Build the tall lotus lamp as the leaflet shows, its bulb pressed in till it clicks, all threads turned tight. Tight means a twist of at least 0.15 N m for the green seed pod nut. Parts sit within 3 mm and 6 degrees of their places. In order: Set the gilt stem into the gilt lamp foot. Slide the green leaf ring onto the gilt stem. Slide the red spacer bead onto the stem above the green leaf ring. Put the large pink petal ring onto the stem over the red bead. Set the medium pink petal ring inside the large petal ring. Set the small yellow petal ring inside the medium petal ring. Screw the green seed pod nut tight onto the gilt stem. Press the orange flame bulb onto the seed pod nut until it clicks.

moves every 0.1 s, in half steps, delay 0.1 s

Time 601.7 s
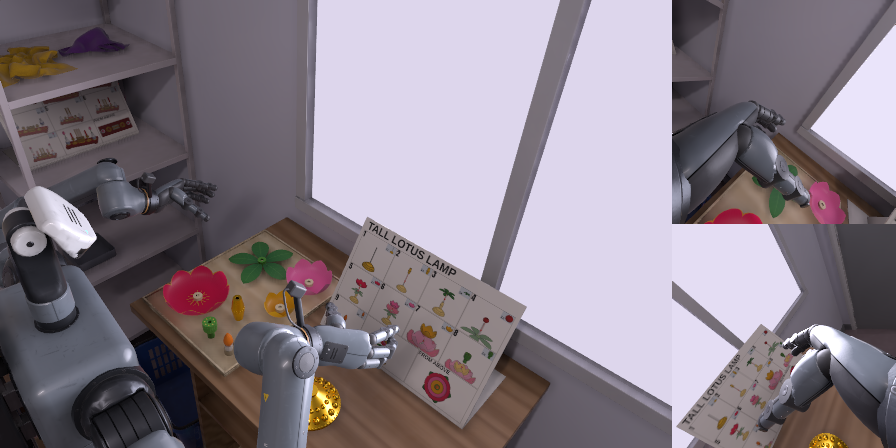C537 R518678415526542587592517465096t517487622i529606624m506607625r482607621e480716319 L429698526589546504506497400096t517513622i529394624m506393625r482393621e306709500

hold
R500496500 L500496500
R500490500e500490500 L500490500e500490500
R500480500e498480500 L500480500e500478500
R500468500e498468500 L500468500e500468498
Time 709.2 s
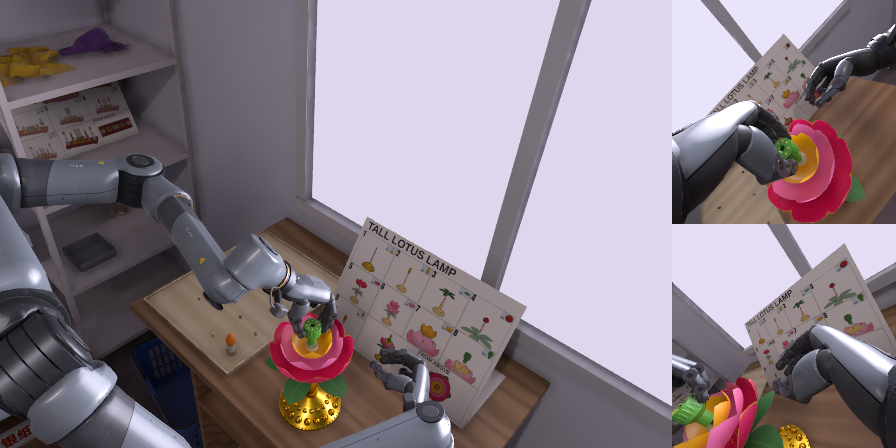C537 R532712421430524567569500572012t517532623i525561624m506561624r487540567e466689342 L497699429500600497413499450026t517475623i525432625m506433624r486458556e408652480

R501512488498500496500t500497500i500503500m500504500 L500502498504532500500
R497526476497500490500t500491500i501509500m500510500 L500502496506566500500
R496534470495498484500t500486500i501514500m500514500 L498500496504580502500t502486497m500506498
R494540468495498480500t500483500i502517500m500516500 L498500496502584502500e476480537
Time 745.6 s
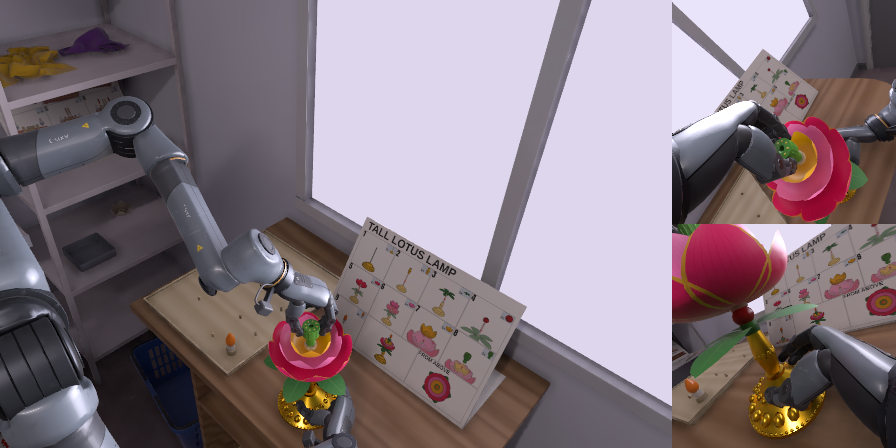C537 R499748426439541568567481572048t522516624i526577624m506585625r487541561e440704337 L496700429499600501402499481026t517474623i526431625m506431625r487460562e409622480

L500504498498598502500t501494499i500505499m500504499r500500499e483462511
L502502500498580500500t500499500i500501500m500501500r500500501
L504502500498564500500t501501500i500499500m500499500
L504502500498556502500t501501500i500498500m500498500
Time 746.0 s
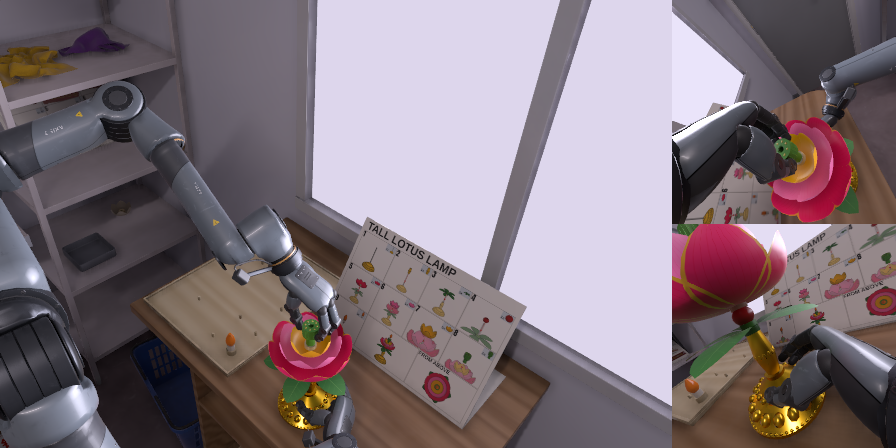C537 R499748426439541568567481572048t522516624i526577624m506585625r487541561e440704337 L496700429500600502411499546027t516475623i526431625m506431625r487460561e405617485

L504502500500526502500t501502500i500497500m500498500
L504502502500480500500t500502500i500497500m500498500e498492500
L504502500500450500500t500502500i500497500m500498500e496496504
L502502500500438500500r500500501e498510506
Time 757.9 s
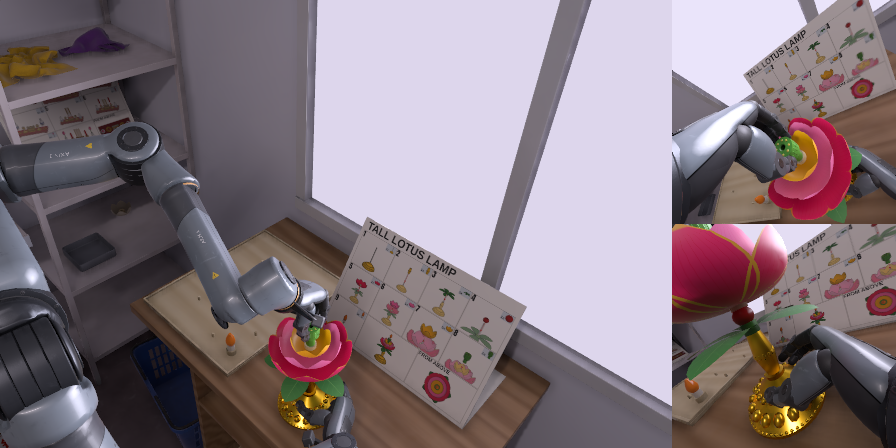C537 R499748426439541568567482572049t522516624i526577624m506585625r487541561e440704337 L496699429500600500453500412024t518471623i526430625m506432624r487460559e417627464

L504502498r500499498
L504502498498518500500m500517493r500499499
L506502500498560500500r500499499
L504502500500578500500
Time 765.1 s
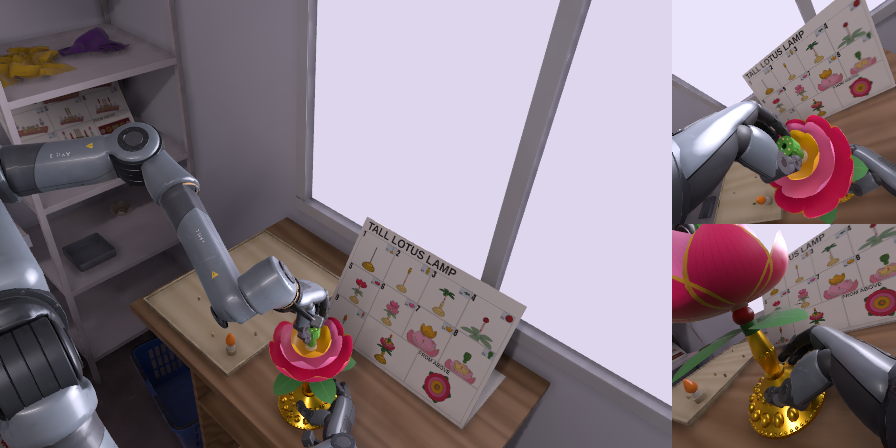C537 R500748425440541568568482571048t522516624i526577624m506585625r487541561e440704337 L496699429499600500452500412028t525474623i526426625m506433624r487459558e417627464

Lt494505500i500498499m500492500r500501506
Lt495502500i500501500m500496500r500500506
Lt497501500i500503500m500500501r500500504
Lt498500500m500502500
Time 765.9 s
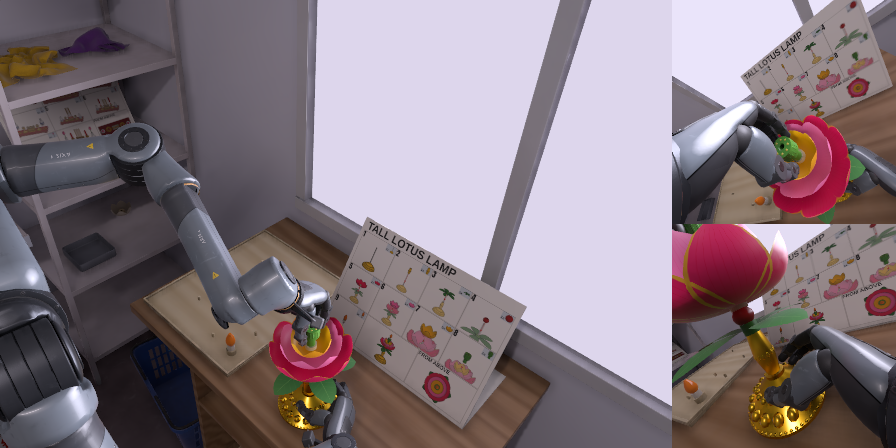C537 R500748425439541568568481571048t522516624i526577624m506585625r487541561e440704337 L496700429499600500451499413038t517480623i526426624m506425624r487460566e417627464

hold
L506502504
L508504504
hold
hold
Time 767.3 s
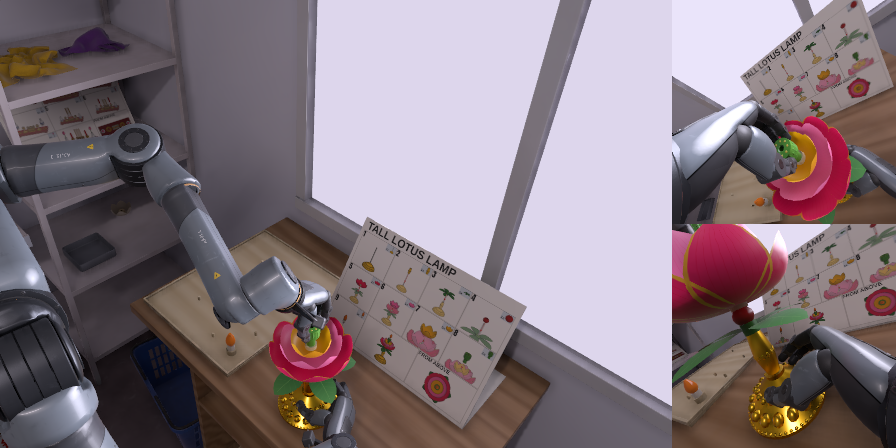C537 R500748426439541568568481571048t522516624i526577624m506585625r487541561e440704337 L497700429499600500451499413025t517472623i526431624m506431624r487460565e417628464

L504502502500518500500t504467486i498520494m500519493r500500497
L504502502500558500500t504467486r500500497
L504502502500572500500r500500497e473478559
L504502500500544500500t500466486r500500497
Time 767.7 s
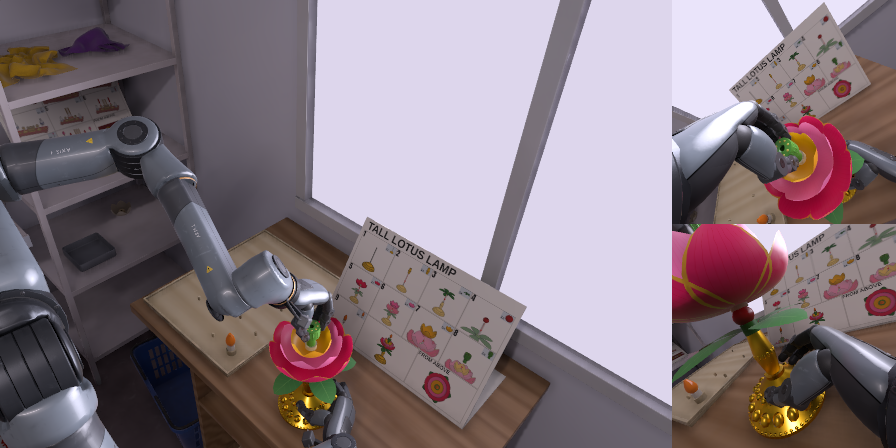C537 R500748426440541568568481571048t522516624i526577624m506585625r487541561e440704337 L496700430499600501431500428023t522472623i526431625m506433624r487460561e416626469

hold
Lt494467486i498521493m500515493r500499497
L508502496498504500500
Lt493467486
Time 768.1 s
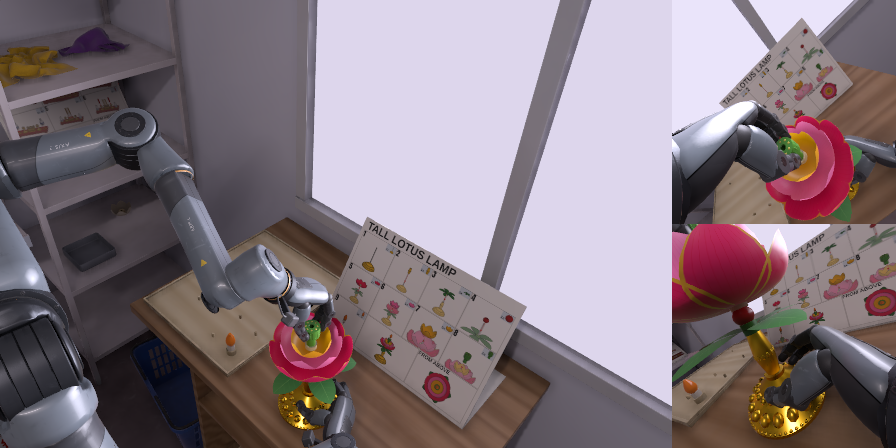C537 R500748426440541568568482571049t522516624i526577624m506585625r487541561e440704337 L496700430499600501424500435023t525472623i526431625m506434624r487459558e414624473

Lr500499499
Lt496481494i499512497m500509497
Lt500498500i500501500m500501500r500500501
Lt500501500i500499500m500499500r500501501
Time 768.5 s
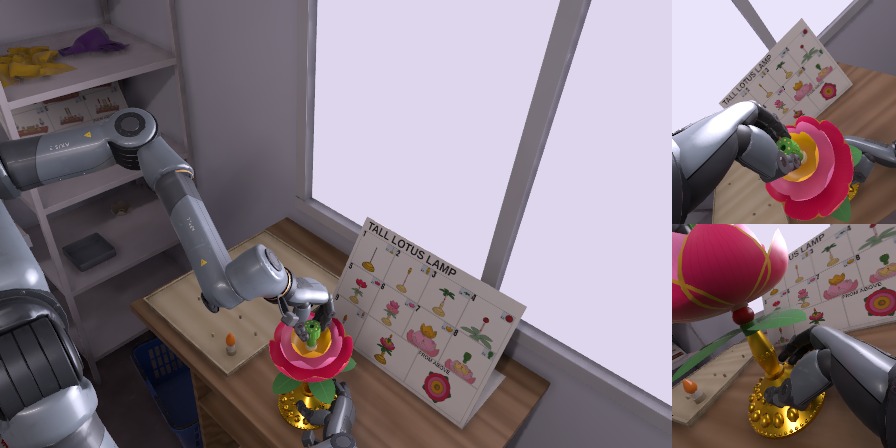C537 R500748426440541568568482571049t522516624i526577624m506585625r487541561e440704337 L496700430499600501424500436023t524472623i526431625m506434624r487458557e414624473

Lt500501500i500498500m500498500
Lt500501500i500498500m500498500
Lt500502500i500497500m500498500
L504504500t498506500i500495500m500495500r500500503
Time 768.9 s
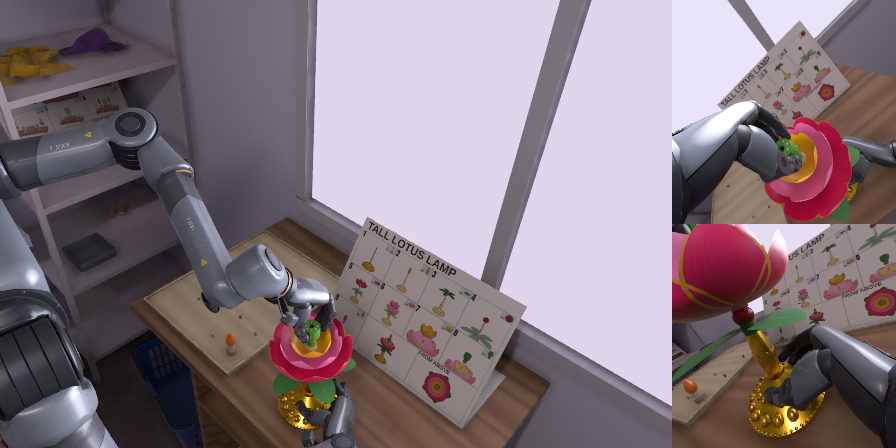C537 R500748426439541568568481571048t522516624i526577624m506585625r487541561e440704337 L497700429499600501423500437028t524474623i526429625m506430625r487459558e414624473

Lt495506500i500498500m500494499r500501505
Lt494505500r500501506
Lt495502500m500498500r500500505
Lm500501500r500500504
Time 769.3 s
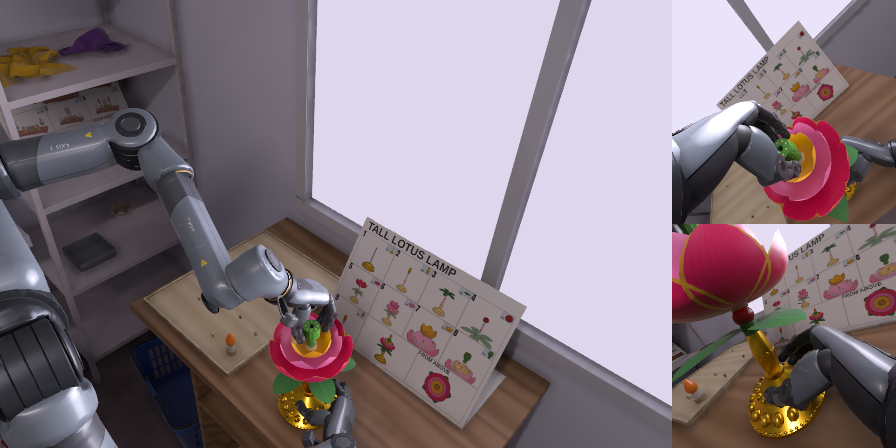C537 R500748426439541568568481571048t522516624i526577624m506585625r487541561e440704337 L497700429499600500422500437038t519480623i526426625m506425624r487460563e414624473

Lt498500500
Lm500501500
Lr500500501
hold
R496514498t495503499 L504494502
R496502498t495501499i500502500m500494499r500499502 L504478502
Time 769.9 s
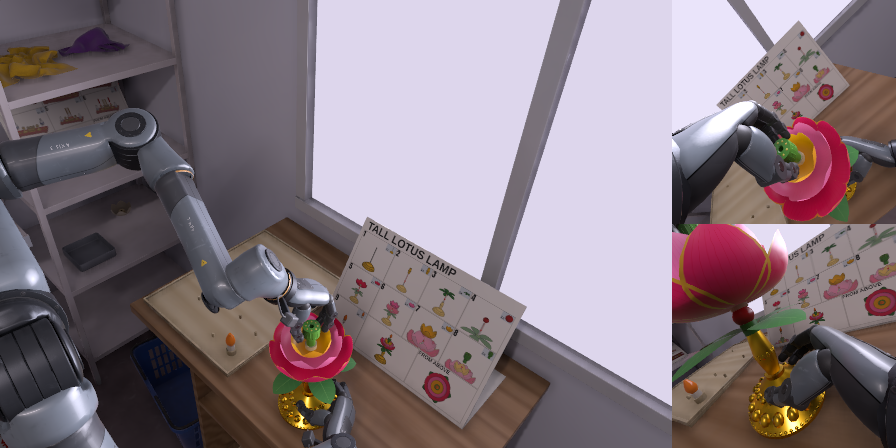C537 R500748426439541568568481571048t522516624i526577624m506585625r487541561e440704337 L497700429499600500422500437038t517480623i526426625m506426624r487460567e414624473

R498490500t495497500i500503500m500495499r500499505 L498458506t500502500i500498500m500498500
R498484500t496496500i500503500r500499505 L481444513
R504484492t498496500i500502500m500499500 L461450526500504500500
R517488479 L438480543500508500500e455472562
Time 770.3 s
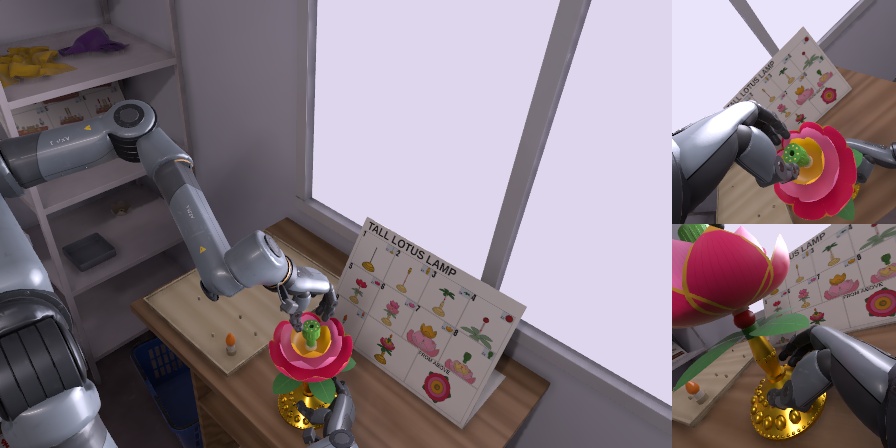C537 R499746426439542567567483572049t518515624i527580624m506581624r487540565e439704335 L496692431499600500423499437040t517481623i526425625m506424624r487460567e411620476

R536490466t500506500i500495500m500495500 L425510556500510500500e444484571
R554490455498500498500t500512500i499489500m500490500 L423530558500512502500e438500573
R567484445494500494500t500512500i499488500m500488500 L425540556500514502500e437506567
R577470444487500487500t500511500i499488500m500488500 L427544552500516502500e435508561
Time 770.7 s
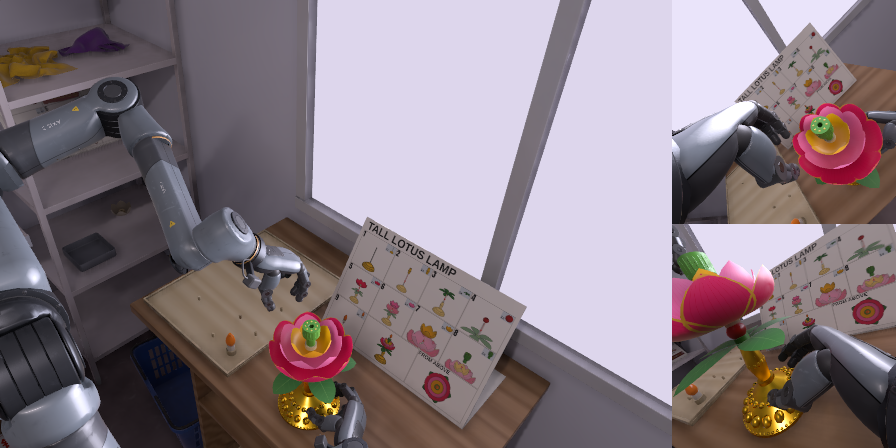C537 R506744418439543567567483572042t517518624i526576625m506577624r487540566e444702334 L481692441499600500418500443042t517482623i526424625m506424624r487460567e400617491

R578454456487500489500t500509500i499490500m500489500 L427546550500516502500e433512555
R577436476494500500500t500508500i500495500m500495500 L427550550500516500500e431514549
R564428501501500512500t500502500i500496500m500496500 L431554549500514500500e434520543
R551428523507500524500t500499500i500499500m500499500 L433560549500514502500
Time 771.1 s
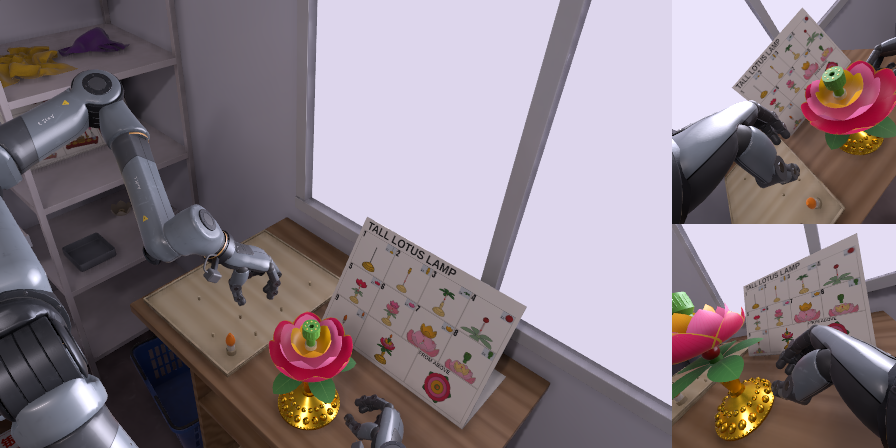C537 R523734409441550563566485573016t517530624i525563625m506563624r487540566e455695332 L465701452499600500412500453042t517482623i526424625m506424624r487460567e385619503

R534434534508502530500t500503499i500497499m500497499 L440566543500512502500
R522438541508502530500t500501500i500499500m500499500 L446570535500510500500
R512446541509500528500t500503500i500499500m500499500 L459568524500508500500e467534516
R504458536507500520500t501506498i500497499m500497499r500500498 L475560513
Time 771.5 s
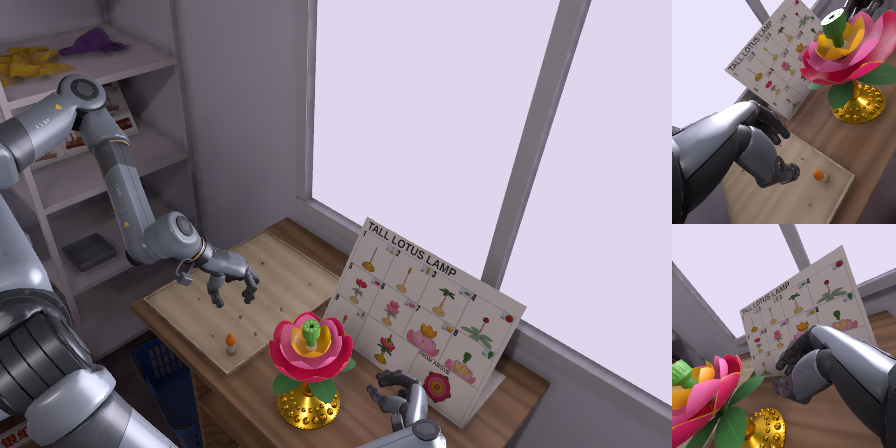C537 R531719416433534566569495572012t517532623i525561624m506561624r487540566e464690339 L452715462499600500408499461042t517482623i526424625m506424624r487460567e372627510

R503472526505502512500t500501500i500501500m500500501r500500501 L492542504
R501488512i500501500m500501500r500500501 L498520500
R500498502t499497501i500502501
R498500500500500500500
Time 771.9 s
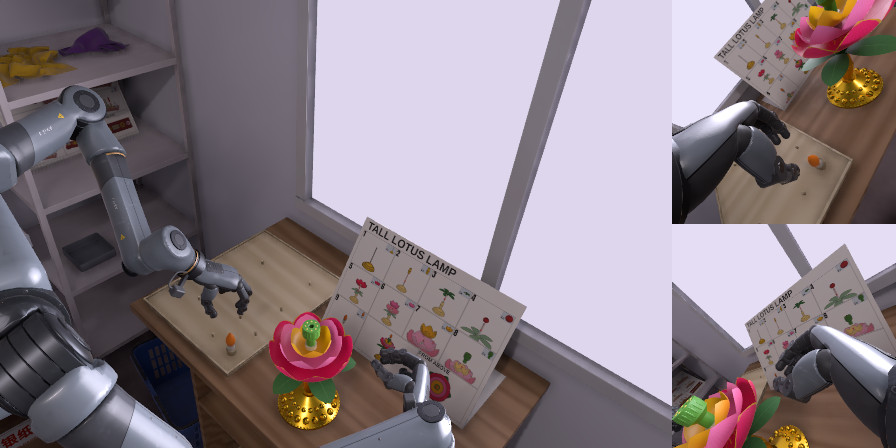C537 R532712421430524567569500572010t517534623i525561624m506561625r487540567e466689342 L448724463499600500407499463042t517482623i526424625m506424624r487460567e370632511

R498500500
hold
hold
L498498498
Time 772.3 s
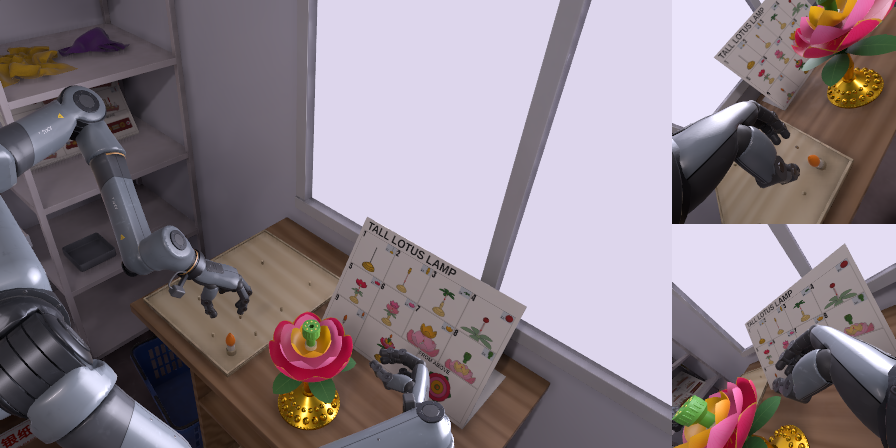C537 R532712421430524567569500572012t517533623i525561625m506561624r487540567e466689342 L448724463499600500407499463042t517482623i526424625m506424624r487460567e370632511

hold
L498498498
hold
R500502500
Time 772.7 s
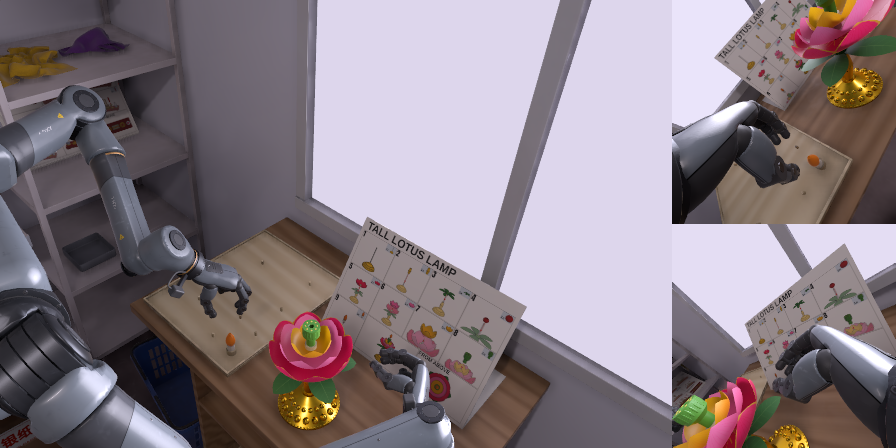C537 R532712421430524567569500572012t517533623i525561625m506561624r487540567e466689342 L448724463499600500407499463042t517482623i526424625m506424624r487460567e370632511

hold
R500500500 L500514498
L502534494
L504554490
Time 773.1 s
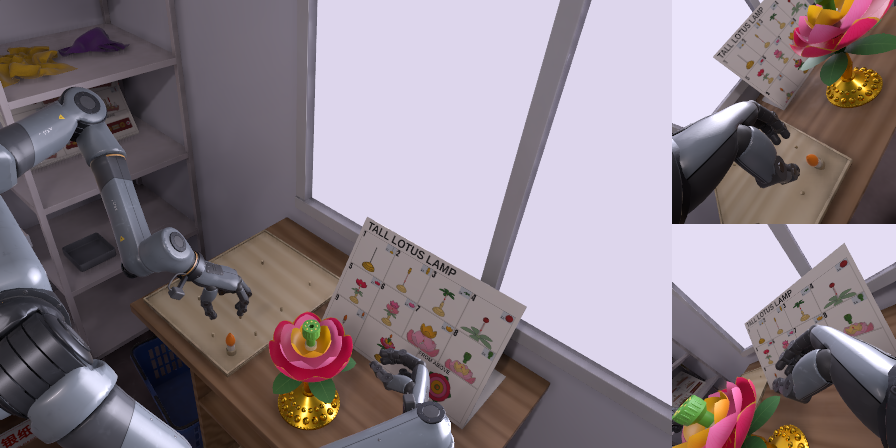C537 R532712421430524567569500572012t517533623i525561625m506561624r487540567e466689342 L448726462499600500407499463042t517482623i526424625m506424624r487460567e371633511

L504564490e525542489
L502564492
L502558492
L500544496
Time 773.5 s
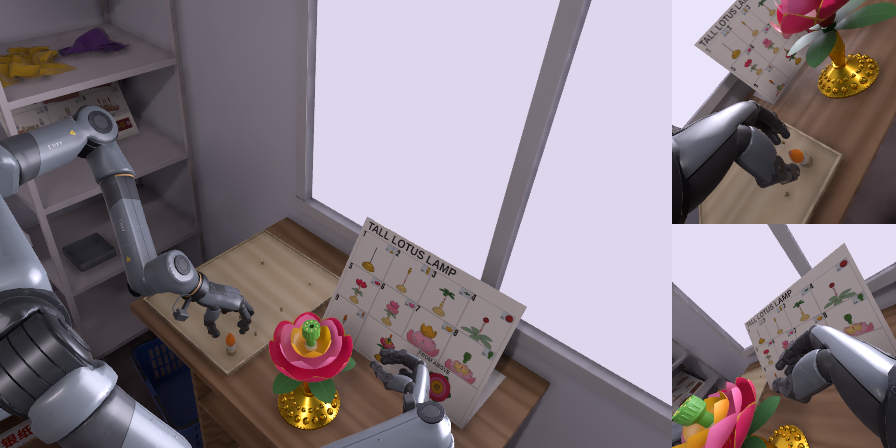C537 R532712421430524567569500572012t517533623i525561625m506561624r487540567e466689342 L449739461499600500407499463042t517482623i526424625m506424624r487460567e375642509

L500530498
L500518500
hold
hold
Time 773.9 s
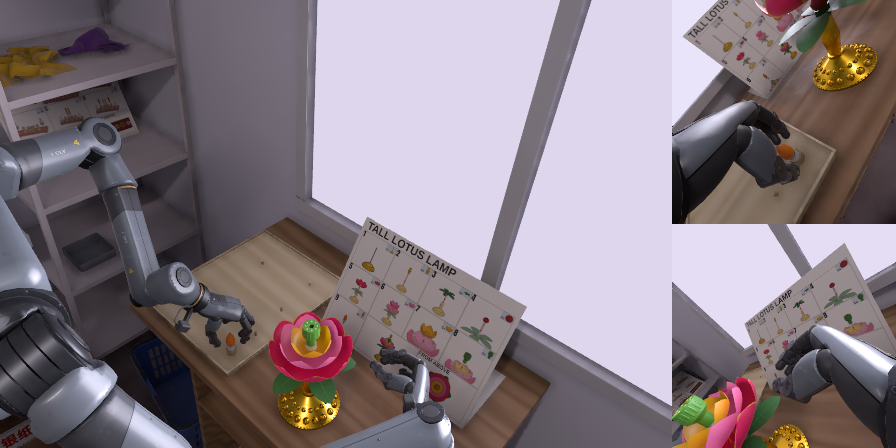C537 R532712421430524567569500572012t517533623i525561625m506561624r487540567e466689342 L449745460499600500407499463042t517482623i526424625m506424624r487460567e376648508

Lt500499500i500501500m500501500
Lt500495500i500505500m500504500
hold
Lt500496500i499505500m500504500
Lt500496500i499505500m500504500
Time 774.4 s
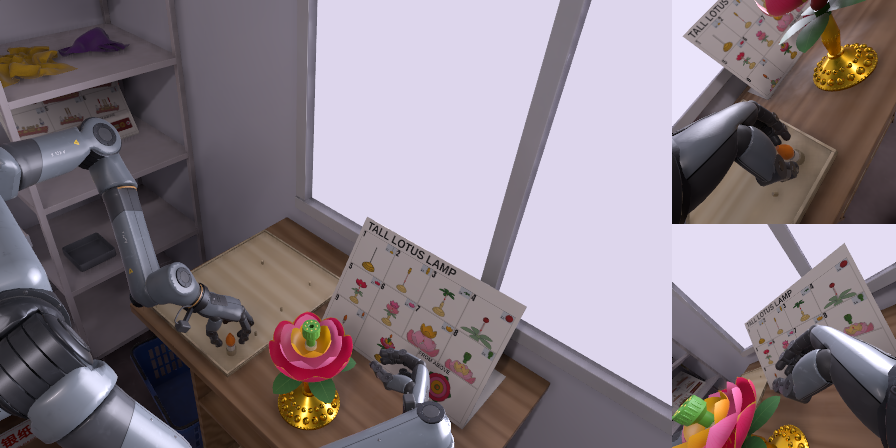C537 R532712421430524567569500572012t517533623i525561625m506561624r487540567e466689342 L449745460499600500407499463034t517478623i526429625m506427624r487460567e376648508

Li499505500m500504500
Lt500497500i499506500m500504500
Lt500497500i499506500m500504500
Lt500496500i499506500m500504500
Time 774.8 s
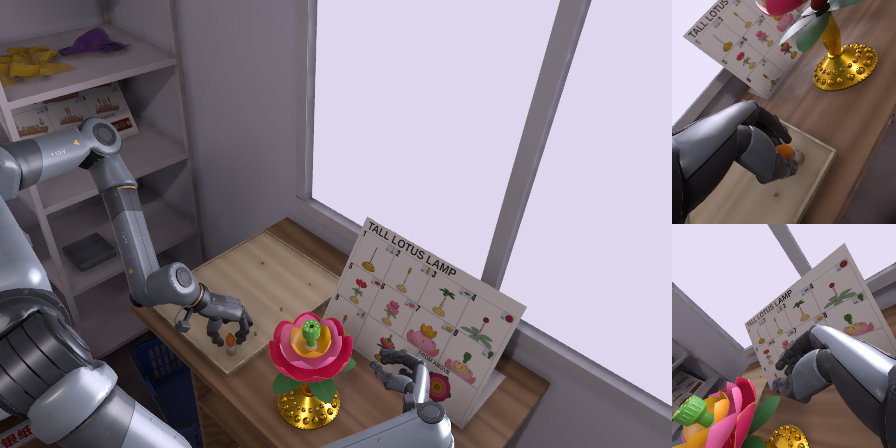C537 R532712421430524567569500572012t517533623i525561625m506561624r487540567e466689342 L449745460499600500407499463025t517475623i525435625m506432624r487460567e376648508

Lt500496500i499506500m500504500
Lt500496500i499506499m500504500
Lt500501500i500501499m500504500
Lm500504500
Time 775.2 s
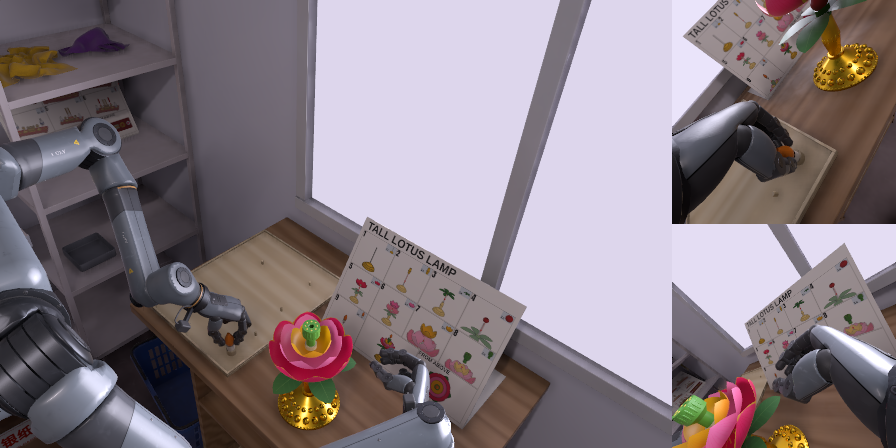C537 R532712421430524567569500572012t517533623i525561625m506561624r487540567e466689342 L449745460499600500407499463017t517472624i525440625m506437624r487460567e376648508

Lm500505500
Lt500497500m500499500
Lt501489498i500504499m500502499r500500498
Lt501483496i499506498m500504497r500500497
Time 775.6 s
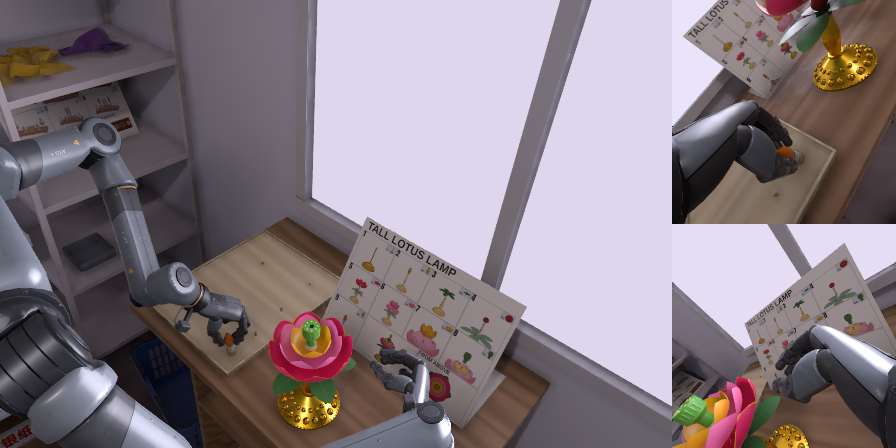C537 R532712421430524567569500572012t517533623i525561625m506561624r487540567e466689342 L449745460499600500407499463018t517473624i525440624m506439625r487460567e376648508

Lt501487496m500506497
Lt501488497i499507498m500507497r500500497
L500496500r500500497
L500492500r500500497
